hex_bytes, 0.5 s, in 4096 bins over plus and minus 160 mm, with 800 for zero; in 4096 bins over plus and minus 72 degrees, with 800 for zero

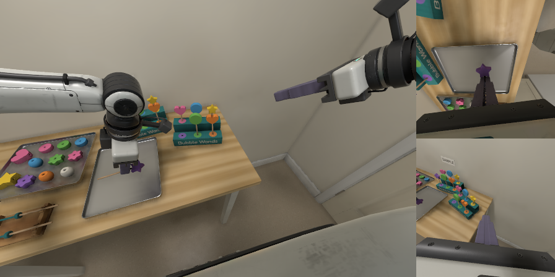R 194 207 342, -45 65 62, 81 0 59, 0. L -248 377 220, -38 92 -3, 36 12 -92, 3. Base. Camera 445, 0 74 67, 100 0 0

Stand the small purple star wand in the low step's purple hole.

800800800800800800FF2A765AA6459EF9F14AEFFC800800800
